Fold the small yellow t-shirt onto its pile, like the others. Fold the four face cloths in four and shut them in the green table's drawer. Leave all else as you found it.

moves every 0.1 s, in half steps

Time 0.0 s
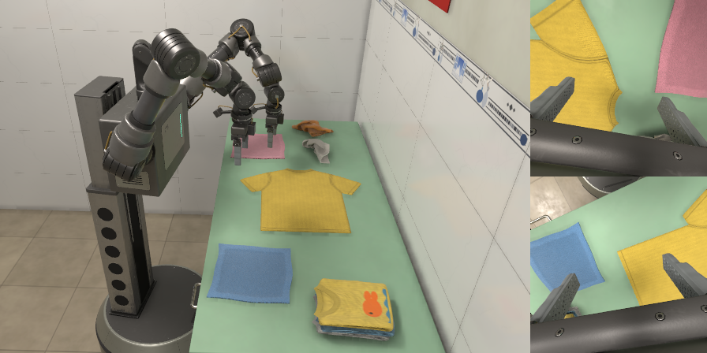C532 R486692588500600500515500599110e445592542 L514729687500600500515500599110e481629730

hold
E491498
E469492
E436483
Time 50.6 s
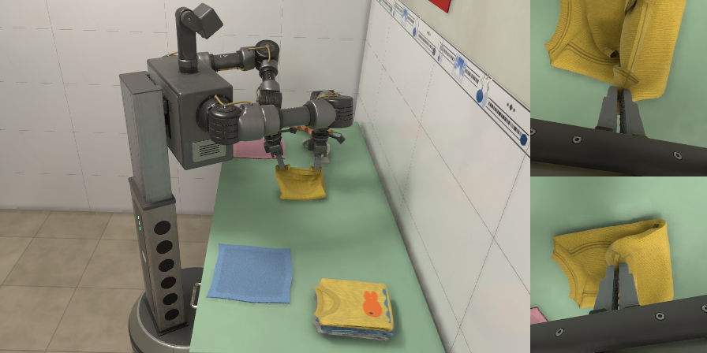C532 R561741652500600500503500400004e564652596 L525740651529596501503500400006e506642703

R505500487 L505500491500504500500
R503500490500502500500 L502500492
hold
hold
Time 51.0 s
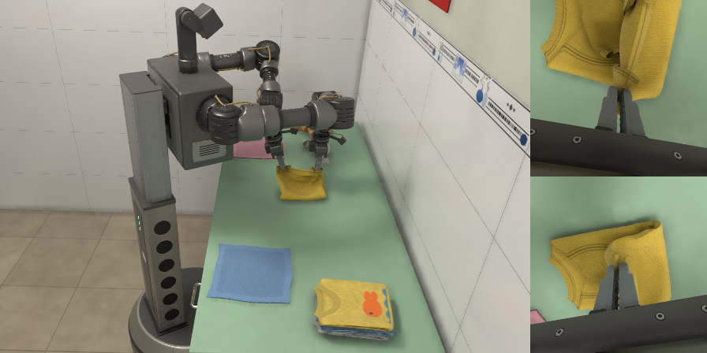C532 R561741650500600500501500400004e565652594 L526740650530596501501500400006e506642702

hold
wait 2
R504510514500502500500e495496518 L504510518500502500500
R509520530500504500500e488494536 L509520534500504500500
R512528542500506500500e483494550 L513528548500504500500
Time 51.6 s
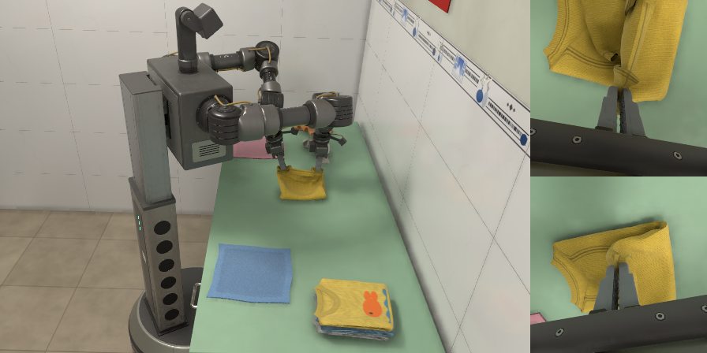C532 R562743654500600500499500400004e564652597 L527742654529596500500500400006e505643705

R513528545e481498549 L514528550500504500500
R513526541500504500500e479506545 L513526548500506500500
R512524538500506500500e477512544 L513524545500506500500
R510526532 L511526540500504500500
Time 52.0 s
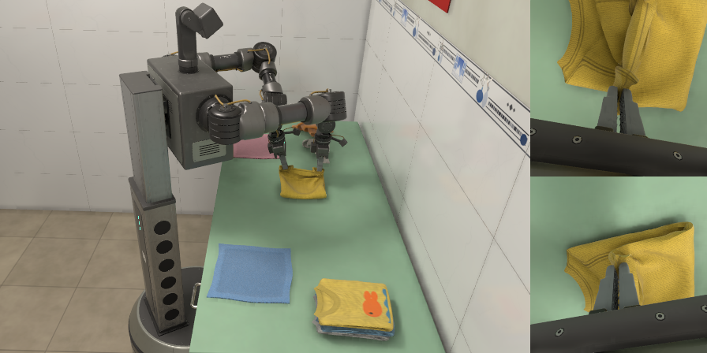C532 R565748661500600500496500400004e560653606 L529748663529596499496500400006e502647713

R508530531501504498500 L509528534
R507530529 L506528532500502500500
R506528528 L507528531
R506526528502502501500 L505528530500502500500
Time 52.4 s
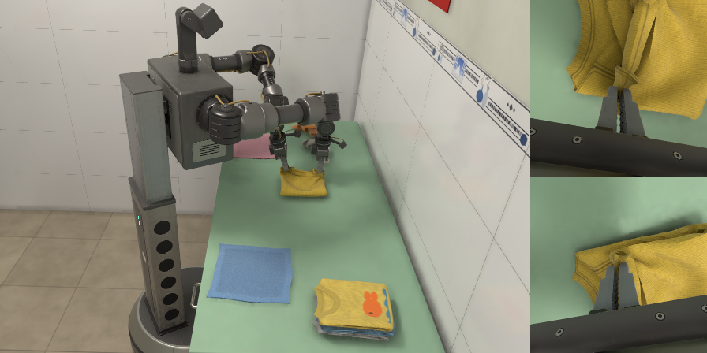C532 R566754667500600500495500400004e556657612 L531753669529596499495500400006e500651719

R507528526 L506528528500502500500
R508528527501502498500 L507528531500502500500
R505526525501502498500 L507526529500502500500
R504516518 L503518520500502500500
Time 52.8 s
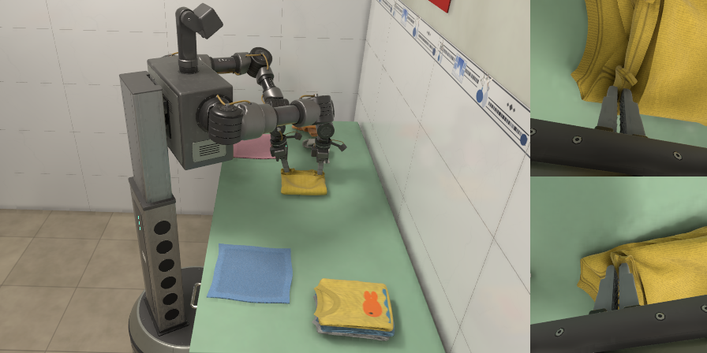C532 R567759672500600500493500400004e551662619 L532758675529596498493500400006e498656724

hold
L500500500
R498502499
hold
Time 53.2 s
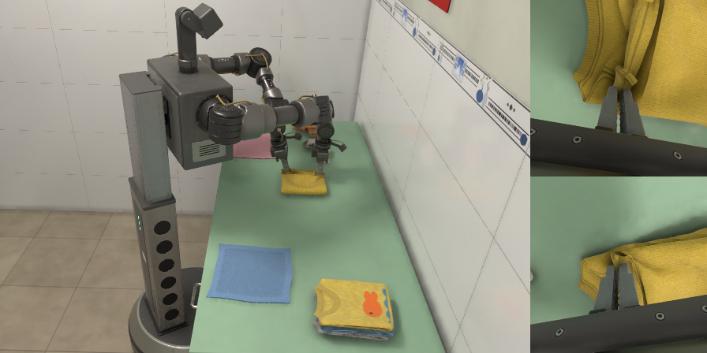C532 R567759672500600501493501400004e550663620 L532759675529596498493500400006e497656725

hold
hold
hold
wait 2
R500502504499500502510 L500500504500500500510
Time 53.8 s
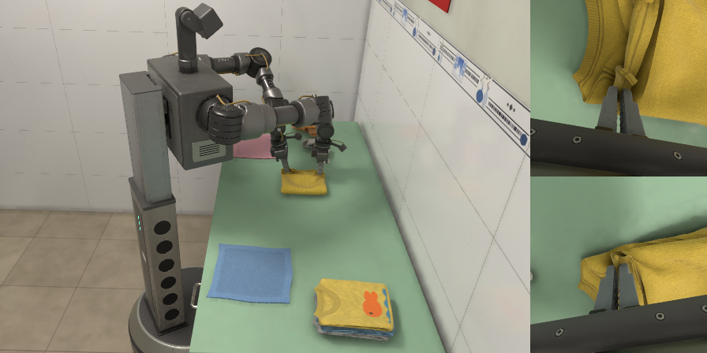C532 R567759672500600501493501400004e550663620 L532759675529596498493500400006e497656725

R499502506499500502520 L499500506500500500518
R500502509 L500500509
R501500507 L500500509
hold
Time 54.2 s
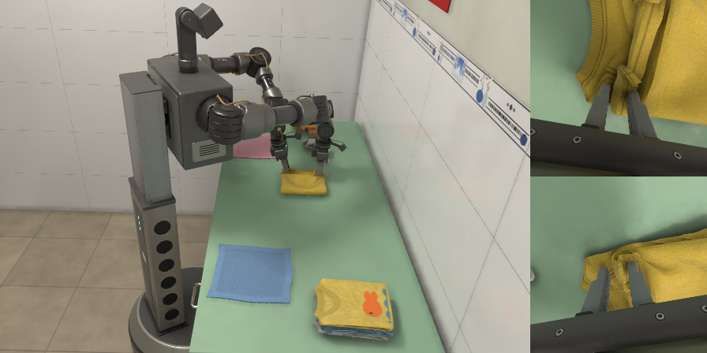C532 R567760674500600500493500400024e548664622 L532759676529596498493500400024e496656726

R498498504
R500500509 L501500507
R501500519 L500500518
R500500525 L500500525
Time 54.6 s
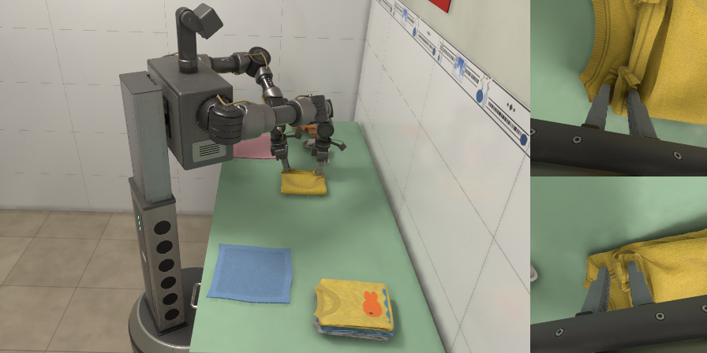C532 R567760675499600500493500400024e546664624 L532759678529596498493500400024e496656727

R499500527 L499500527
R500500525 L500500525
R501500523 L500500525
R501500523 L501500523
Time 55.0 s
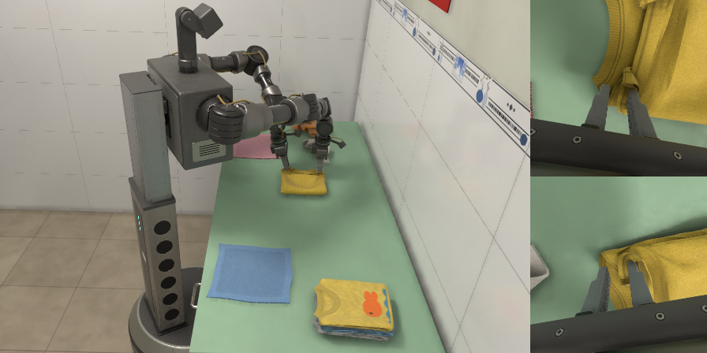C532 R567760680499600500493500400024e540666630 L532759683529596498493500400024e493656731

R501498523501500498508 L501496523500500500508
R500486513e478506520 L501486512
R500474500500500500516e506488497 L500474500500500500516
R500466491e528470481 L498466490
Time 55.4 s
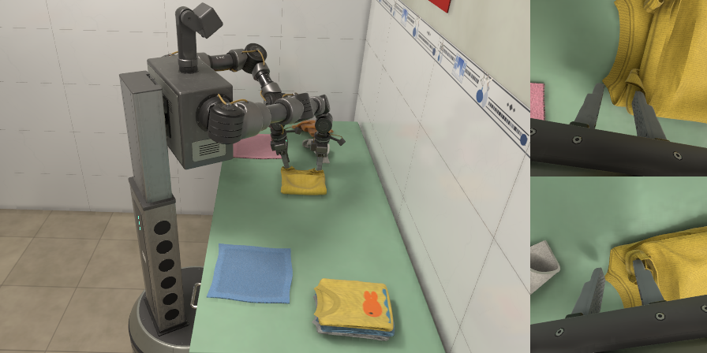C532 R567757683500600500493500400041e536667634 L533756686529596498493500400040e492654733

R502466488500500500500e536466474 L499466488
R502474492 L502476492
R499488497
hold
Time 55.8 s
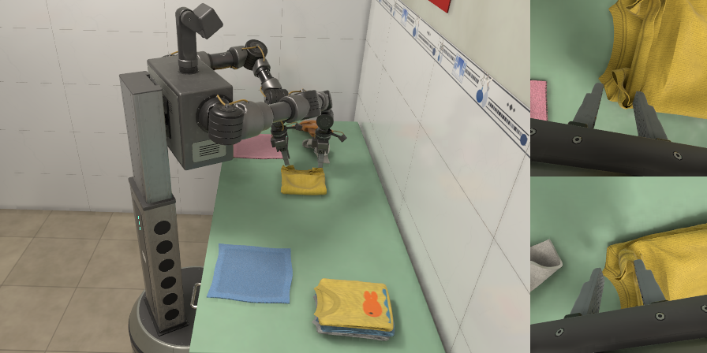C532 R568753682500600500493500400041e541662630 L533752684529596498493500400040e492650732

hold
hold
hold
hold
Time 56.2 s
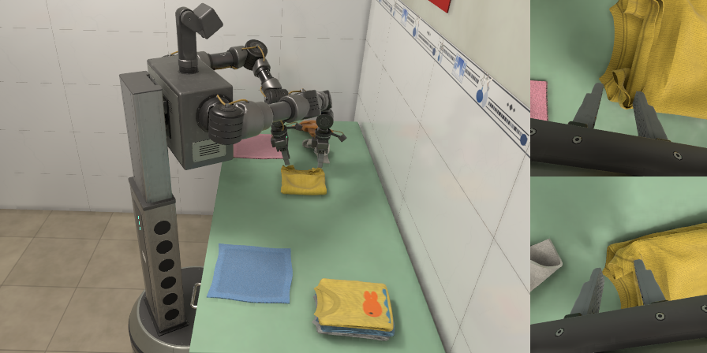C532 R568753682500600500493500400041e541662630 L533752684529596498493500400040e492650732

R499500497 L499498497
hold
hold
hold
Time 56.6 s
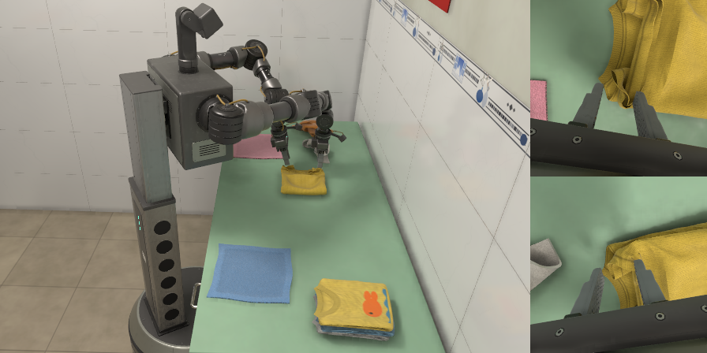C532 R568753681500600500493500400041e541662630 L533752684529596498493500400040e493650732

L500500500
hold
R500502496498500499508 L499504497498500499508
R499508488496500500500 L501508489496500500500
R499514484493500501517 L500514482493498501517
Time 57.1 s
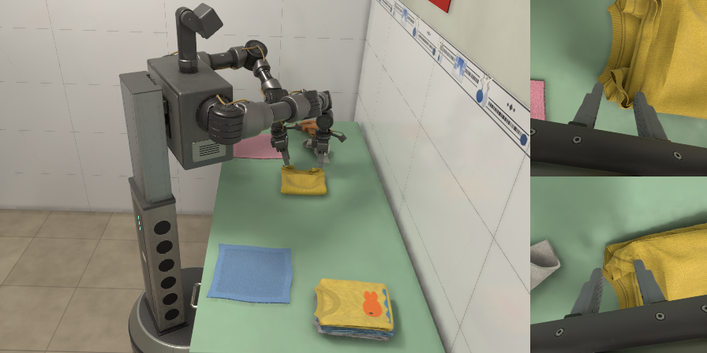C532 R568753681500600499493499400041e541663630 L533752683529596497493499400042e492651732

R499516481490498502500 L500516479490498502500
R499516481490498502510 L498516478490498502509
R499514481491498500500 L499514481491500500500
R498514486494500499500 L499516484494500499500e502510496
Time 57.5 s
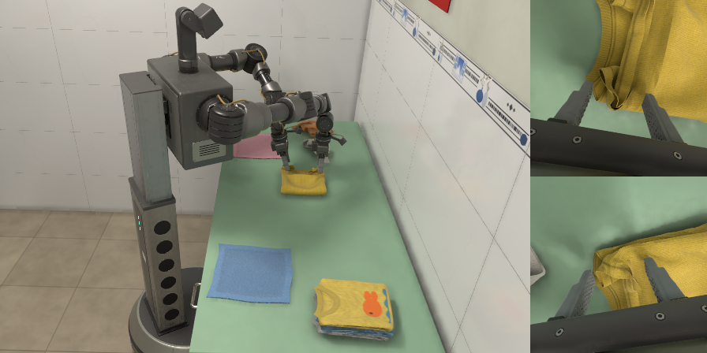C532 R567756677499600493494493400066e538665632 L533755679529595492494493400066e492655732

R500516491496500500500 L500516491496500500500e500510500
R500518496 L500516496
R501518498 L500516500
R500516500 L500518500
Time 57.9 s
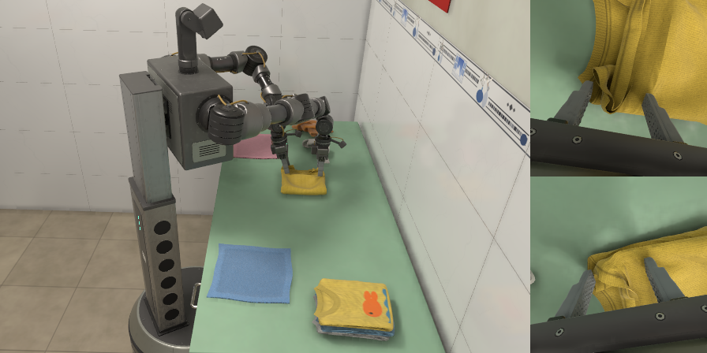C532 R568760676499600491494491401066e535669634 L533759678528595490494491401066e492657732

R499516502 L500518500
R500516500e496506503 L499516497
R500516500e499504497 L499516497
R501512498e502504496 L500512500
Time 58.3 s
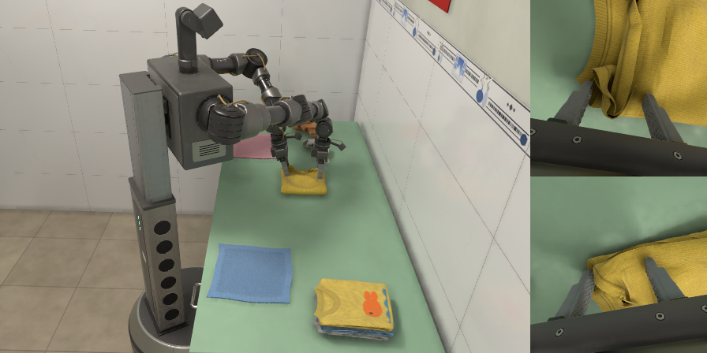C532 R568763676499600491494491401066e534670635 L533762678529595490494491401066e492659732

R500508500e499504497 L500508500
R500504500e498502499
Re500500500
hold
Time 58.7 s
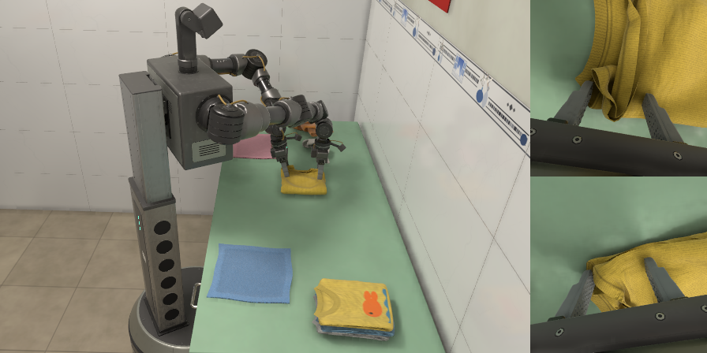C532 R568763676499600491494491401066e534671635 L533763678529595490494491401066e492660731

hold
hold
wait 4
R498504499500500500492 L502504501500500500492
R498506499500500500490 L502504501500500500490
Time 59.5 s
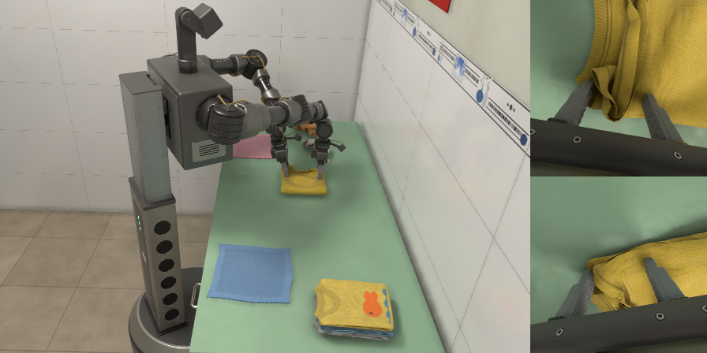C532 R567763676500600491494491401065e534670634 L533763678529595490494491401066e492660732

R500506500500500500490 L500504500500500500490
R501506498500500500493
L499502502500500500495
hold
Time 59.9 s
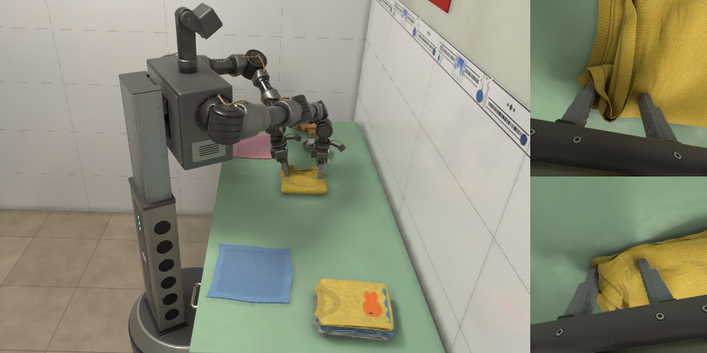C532 R567763676500600491494491401051e534670634 L532763678529595489494491401056e492661732

R500506500
hold
L502502501
hold
R500506500500500500492 L502502501502500501493
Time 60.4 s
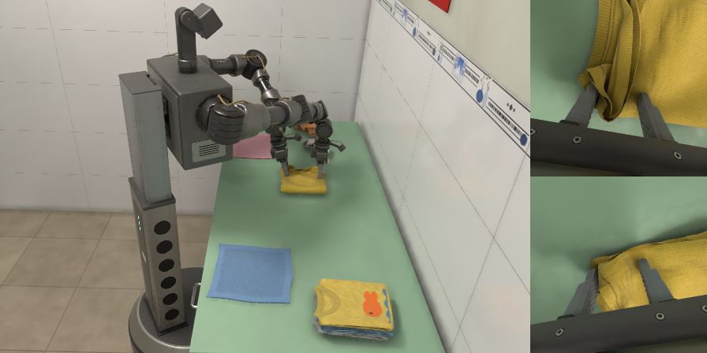C532 R567763676500600491494491401051e534671634 L532763678529595489494490401051e492661732

hold
L502502501502500501497
hold
R500506500500500500493 L502502501500500500495
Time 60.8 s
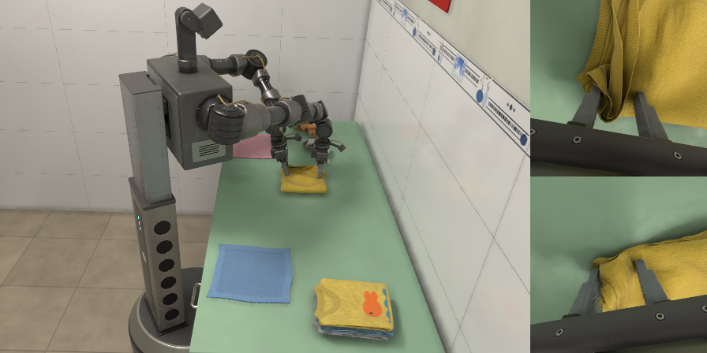C532 R568763676500600491494491401044e534671634 L532763678528595490494491401042e492660731

hold
R500506500502500501497 L500504500501500498497
hold
R500506500502500501493 L500504500500500500495
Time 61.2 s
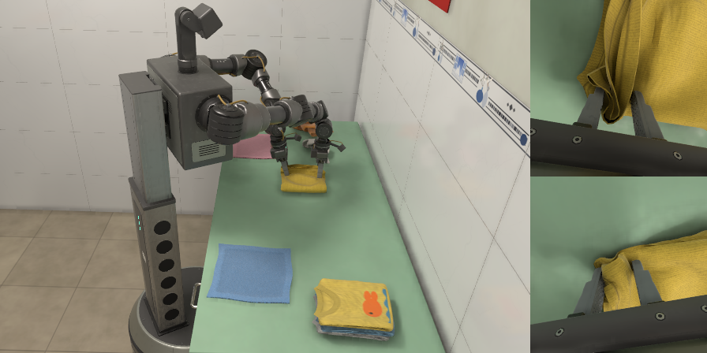C532 R567763676500600492494492401036e535670634 L532763678529595490494491401034e492661732

R499506502500500500500
L501504503502500501497
L501504503502500501500
hold
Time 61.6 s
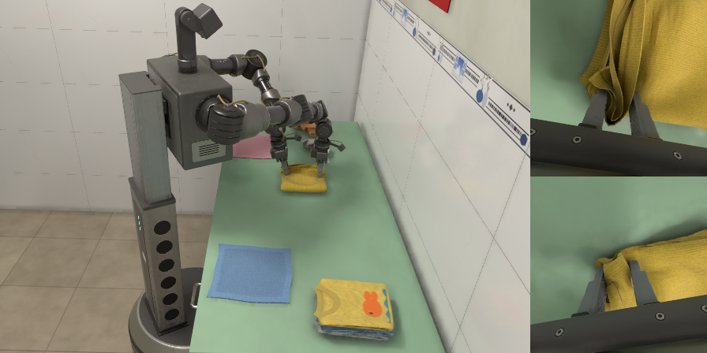C532 R567763676500600491494491401030e534670634 L532763678529595490494491401027e492661731

hold
hold
R502508501500500500492 L501504503500500500494
hold
hold
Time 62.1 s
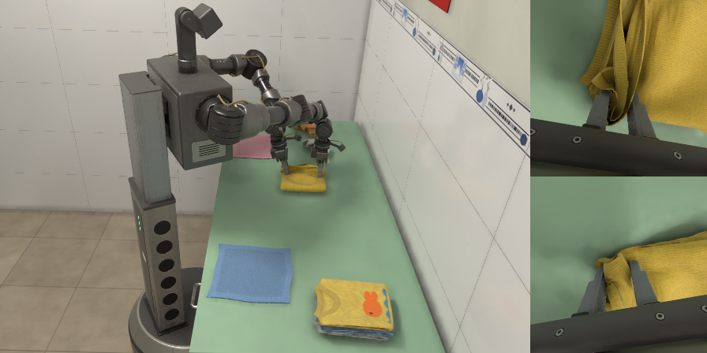C532 R567763676500600491494491401027e534671635 L533763678529595489494491401022e492661732

hold
hold
R499508502
R499508502502500501490 L501504503502500501493
hold
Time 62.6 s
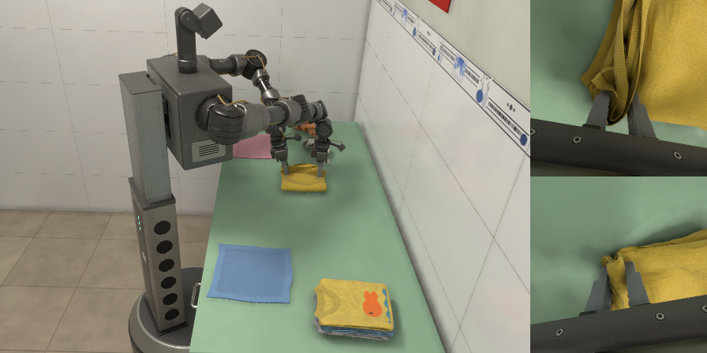C532 R567763676500600491494491401019e534670634 L533763678529595490494491401022e492661732

hold
hold
R500510500500500500491 L500506500500500500492
hold
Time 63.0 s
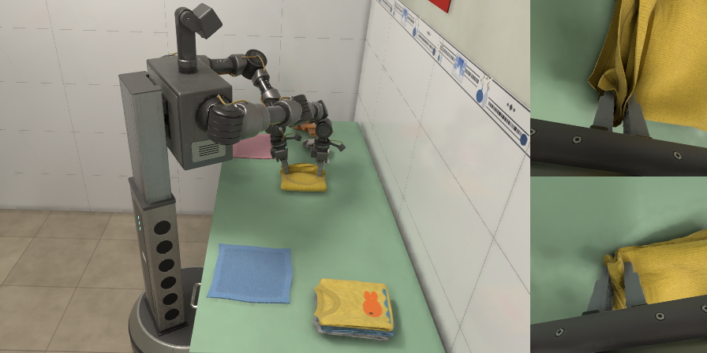C532 R567763676500600491494491401014e534670634 L533763678529595490494491401011e492660732

R502510501 L500506500
hold
R502510501500500500493 L500506500499500502494
L500506500499500502494
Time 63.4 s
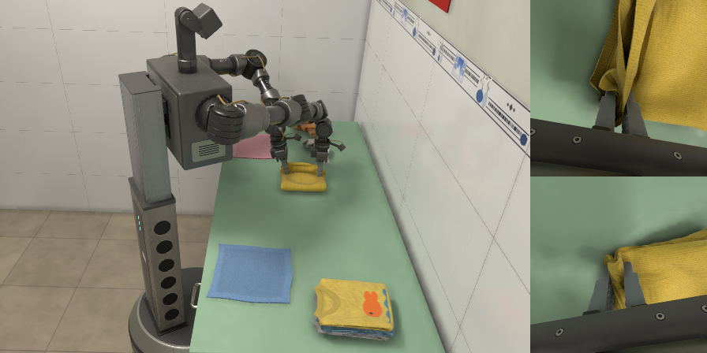C532 R567763676500600491494491401013e534670635 L532763678529595490494491401009e492661732

L502506501499500502495
L502506501502500501495
hold
L500506500
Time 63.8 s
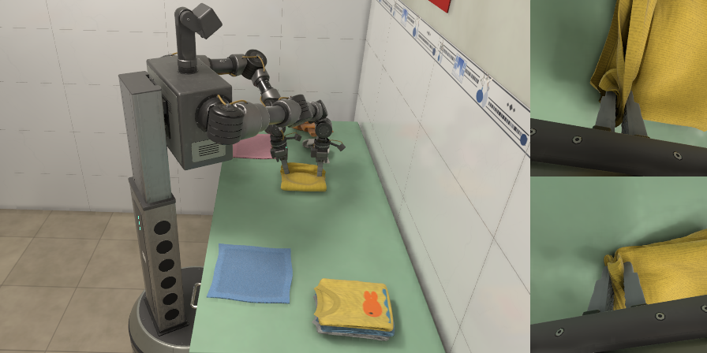C532 R567763676500600491494491401013e534670635 L533763678529595490494492401009e492660731

L500506500499500502500
hold
hold
hold
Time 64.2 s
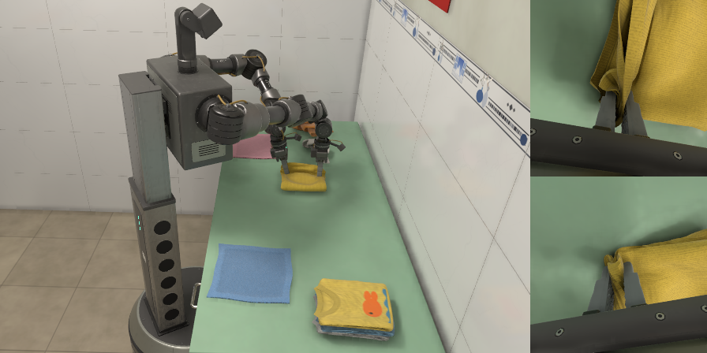C532 R567763676500600491494491401013e534670635 L533763678529595490494491401009e492661732

R500500496504500502500 L499494497502500501500
R499488493 L499482493504500500500
R501476489506500501500 L501474489504500500500
R499470488506500501500 L500468487506500501500
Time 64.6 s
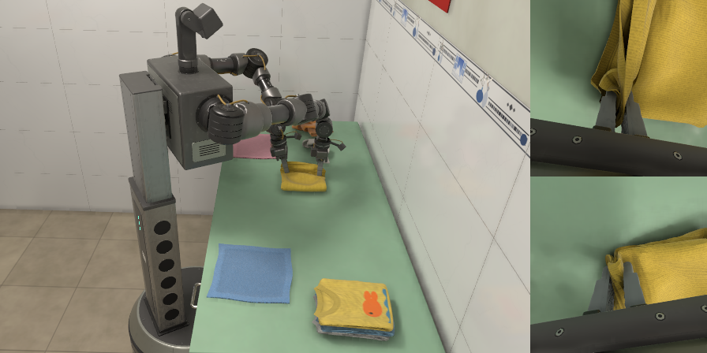C532 R567761675500600493494493400013e540667630 L532760677529595492494493400008e493658730

R499460481507500499500 L499460484506500501500
R497454476506502501500 L497454476505502498500
R498448470504502500500 L497450471505502498500
R499448468504502500500 L498450470504502500500
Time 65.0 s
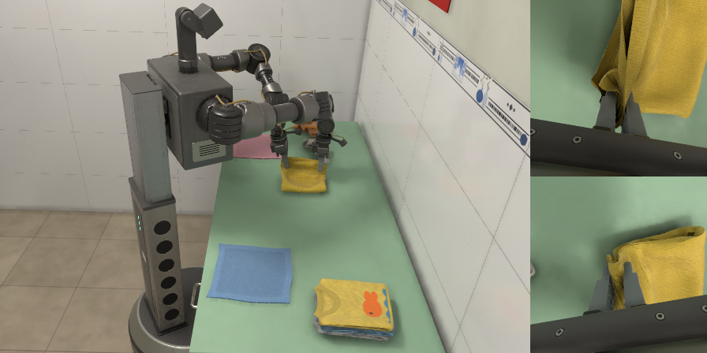C532 R567753671500600497493497400013e551658619 L532752673530595495493497400008e496652726

R499448468505502498500 L498450470506502501500e520452461
R498454470504502500500 L497454471506502501500e517452464
R500468479 L499470481
R498486490502500501500 L498486490
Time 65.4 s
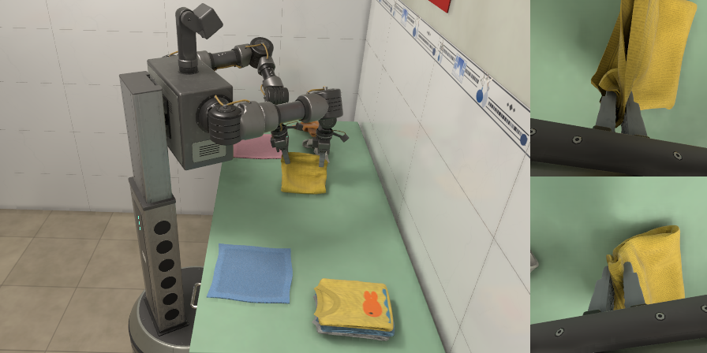C532 R567744665500600500492500400013e557652610 L532743668529596498492500400008e499644720

R500498500
hold
hold
L500500500
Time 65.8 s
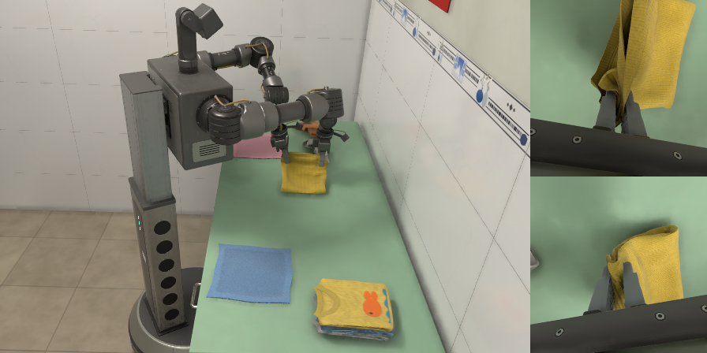C532 R567744665500600500492500400013e558652609 L532743668529596498492500400008e500644719

hold
hold
hold
hold
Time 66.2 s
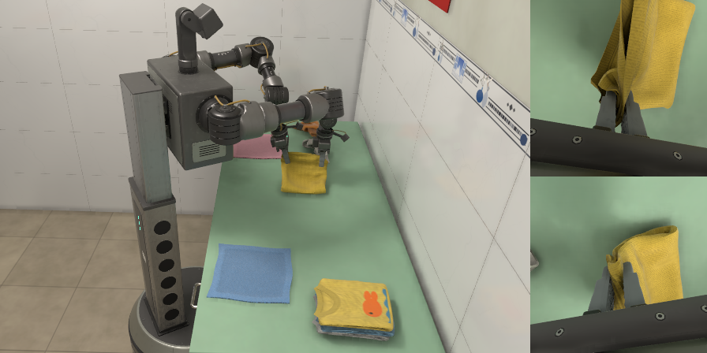C532 R567744665500600500492500400013e558652609 L532743668529596498492500400008e499644720

hold
hold
hold
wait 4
R498474486500504500500e508474484 L499474488500502500500
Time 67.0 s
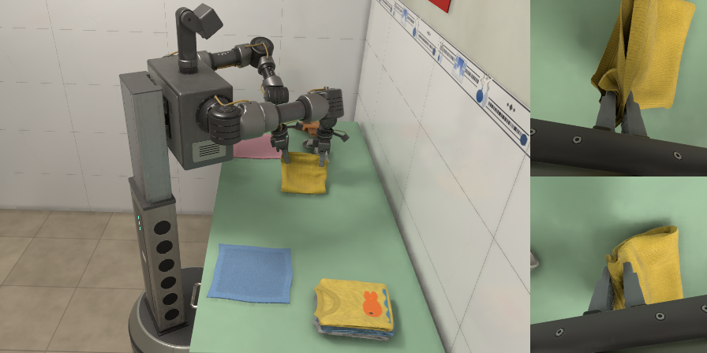C532 R567744665500600500492500400013e558652609 L532743668529596498492500400008e499644720

R499448472500506500500e518448466 L499448477500506500500
R499428459500508500500e520430454 L499428468500508500500
R496428455500506500500 L495428466500508500500
R497428458500506500500e513436455 L496430469502506501500
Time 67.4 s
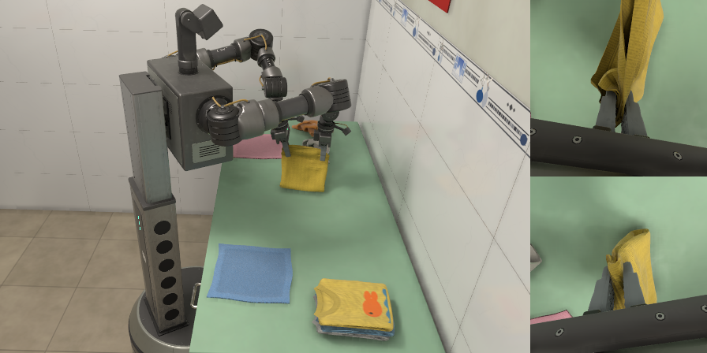C532 R566731657500600500488500401013e561641602 L531730662529596496488500401008e500635717

R498430465500508500500e509434457 L499430472502508501500
R498438474503516499500 L502440492504516500500
R496448486507524499500 L505450512505524498500
R497454494510530498500 L507454529508528497500
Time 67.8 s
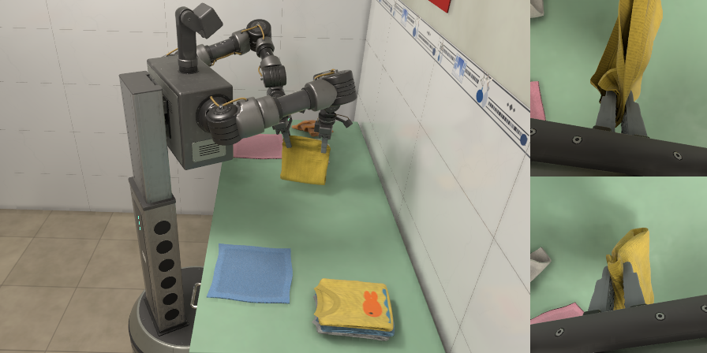C532 R566721653501600503479503402012e563632594 L532720661529596496479502402008e498625715

R497458496510530498500 L507456533509530496500
R497456496511530497500e501470471 L507456533511530497500
R497458496509532496500e495456475 L508458531511532497500
R497466501509534496500 L515468535511534497500
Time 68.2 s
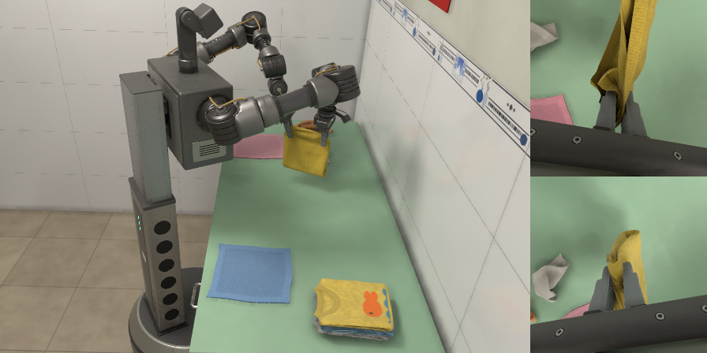C532 R565713653504600509461510409012e563626588 L533712667530595496461509409008e493619720

R498478508510538494500 L522476543510536494500
R499486511510538494500 L527486548508538493500
R500488513508540493500 L530488550509540491500
R498488512508538493500 L529488549509540491500
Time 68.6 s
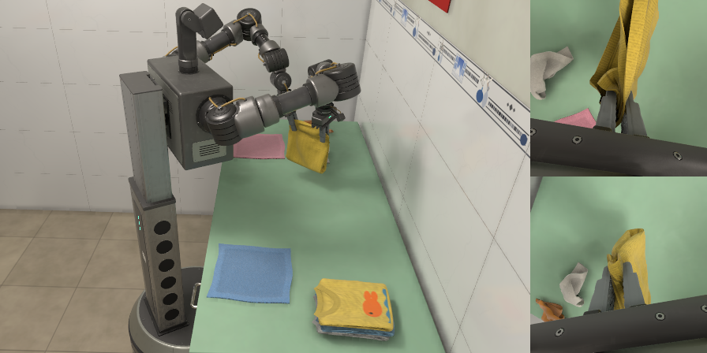C532 R565709655512598513437518424012e563624587 L539708676534594494438518424008e488617728

R496486512509538491500e491480513 L527486548509540491500e471494534
R496486512509540491500e486470513 L528484546509540491500e471494534
R497486510509538491500e485472515 L527486543509536491500
R499492506506526497500 L518492530505524494500
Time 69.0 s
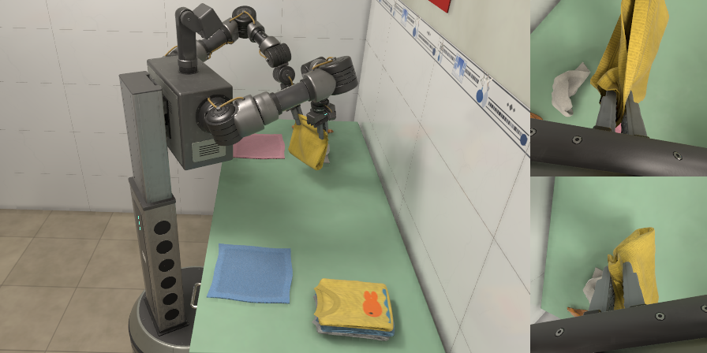C532 R564707657521597515422526442012e561620590 L544706685537592491423525442008e483617734

hold
hold
L499500497
hold
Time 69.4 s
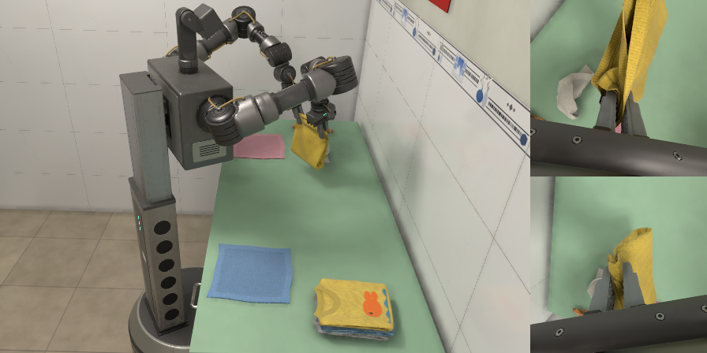C532 R565707657521597515421526445012e561620590 L545706686537592490421526444008e482617735

hold
hold
R499498502 L497498501502502501500
hold
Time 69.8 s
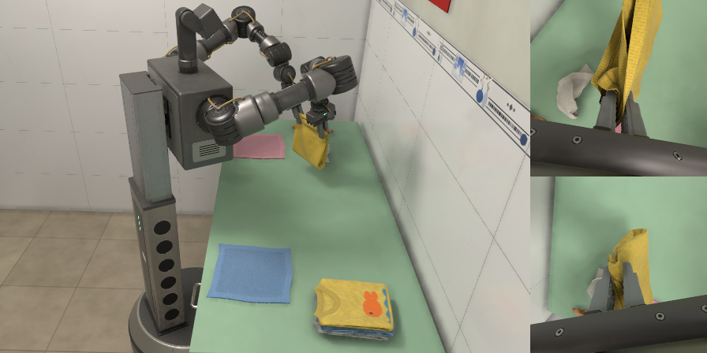C532 R565706657521597515421526445012e561620590 L544706686537592490421526444008e482617735

hold
hold
hold
hold
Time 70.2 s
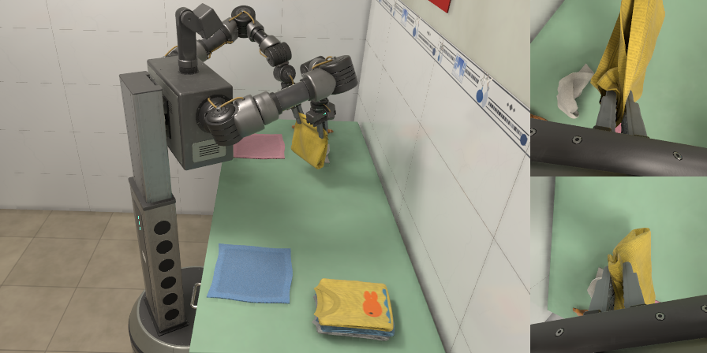C532 R564706657521597515421526445012e560620590 L544705686537592490421526445008e482617735

R500500500
hold
hold
hold
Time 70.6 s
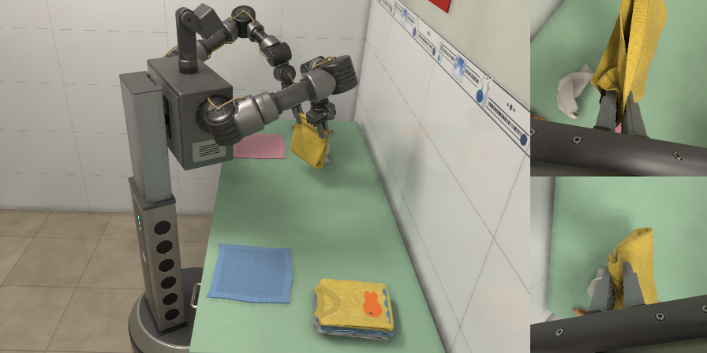C532 R564706657521597515421526445012e560620590 L544705686537592490421526445008e482617735

hold
hold
hold
hold
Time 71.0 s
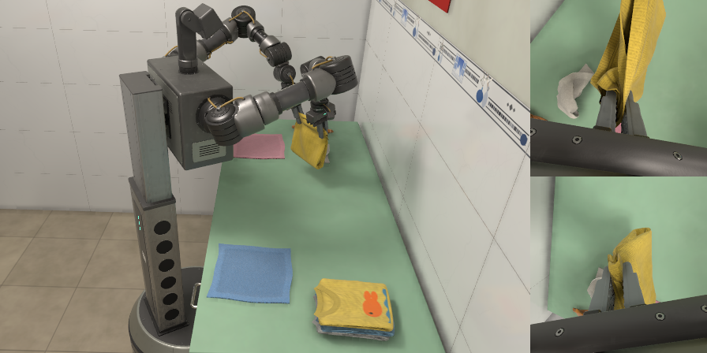C532 R564706657521597515421526445012e560620590 L544705686537592490421526445008e482617735

hold
hold
hold
hold
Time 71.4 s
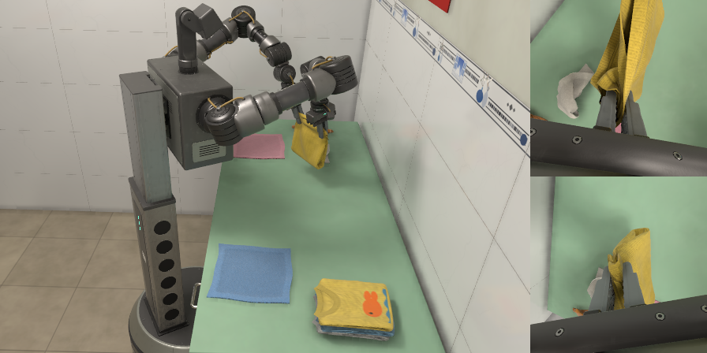C532 R564706657521597515421526445012e560620590 L544705686537592490421526445008e482617735

hold
hold
hold
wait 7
B500500501
